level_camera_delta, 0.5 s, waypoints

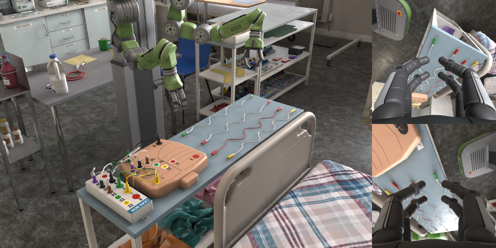R -62 698 1448, 15 99 3, -42 3 91, 31, tips 18 -24 147, 18 23 147, -18 23 147, -18 -23 146. L 324 685 1867, -11 94 -32, 95 0 -30, 17, tips 18 16 147, 18 -17 147, -18 -17 146, -18 17 147. Base. Camera 855, -2 48 88, 100 3 0

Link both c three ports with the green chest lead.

R520546514456484566506t500497500i500504500m500504500r500496500 L501500500500500500499t500500500i500500500m500500500r500500500 B500500500
